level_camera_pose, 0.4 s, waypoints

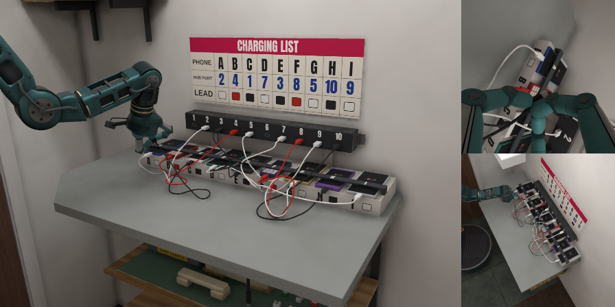R -245 362 1204, 2 67 74, 40 -68 61, 7, tips 0 -17 136, -1 0 131, -15 9 136. Base. Camera 491, -1 33 95, 100 3 0
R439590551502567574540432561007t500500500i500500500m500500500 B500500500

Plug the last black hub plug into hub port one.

R448583561515568572575445536000t500507496m510495494
